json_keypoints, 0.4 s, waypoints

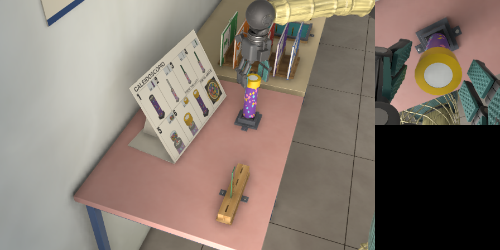R 601 -408 189, 0 0 -100, -72 -70 0, 72. Camera 460 725 964, 24 -71 -66, -95 -31 -1
{"arm": {"points": [601.2, -407.3, 308.5, 634.4, -375.4, 188.5, 568.4, -439.7, 188.5]}}

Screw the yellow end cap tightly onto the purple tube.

{"arm": {"points": [591.9, -407.0, 360.6, 625.2, -374.9, 240.6, 559.2, -439.2, 240.5]}}
